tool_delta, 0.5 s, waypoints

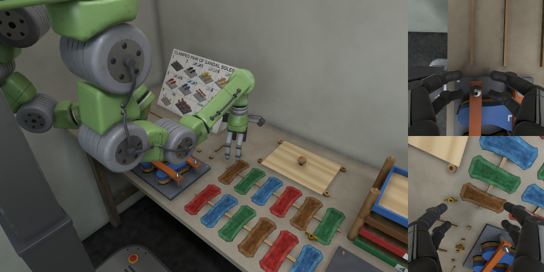R 108 609 768, 0 100 -1, -29 -1 -96, 100, tips 19 -59 147, 18 57 147, -18 57 146, -18 -57 147. L -270 638 809, -25 94 22, 67 1 75, 42, tips 19 29 131, 18 -29 130, -18 -29 130, -18 29 131. Base. Camera 709, -1 59 81, 100 1 0

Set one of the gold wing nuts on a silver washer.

R503474517501500433467t500513500i500478500m500477500r500522500 L493540455500470500503t500501500i500498500m500498500r500502500 B500500500
